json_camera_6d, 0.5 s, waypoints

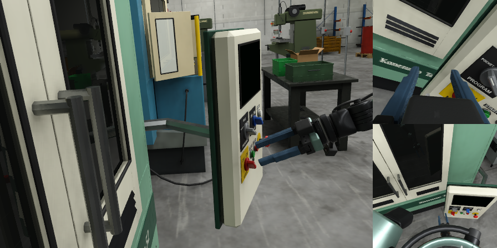R 191 72 795, -86 37 34, 4 -62 78, 52. Camera 1302, -8 -96 -28
{"arm": {"position": [0.191, 0.072, 0.795], "rotation": [-0.502, -0.687, -0.526, 0.035, -0.623, 0.781], "gripper": 0.052}}

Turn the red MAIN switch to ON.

{"arm": {"position": [0.222, 0.116, 0.903], "rotation": [-0.365, -0.521, -0.771, 0.179, -0.852, 0.492], "gripper": 0.052}}
